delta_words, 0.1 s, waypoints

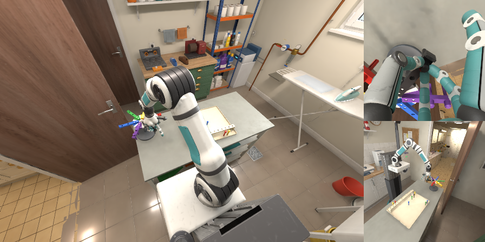R -212 736 529, -2 100 0, -84 -1 -54, 12, tips 0 -14 144, 89 -29 145, 8 11 145, -8 12 144, -89 -29 145. Base. Camera 933, 0 78 63, 100 0 0

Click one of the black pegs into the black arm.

R right 1 down 2 tipright 1 open 1t500499500i501499500m501500500r499500500l500500500 B500499500
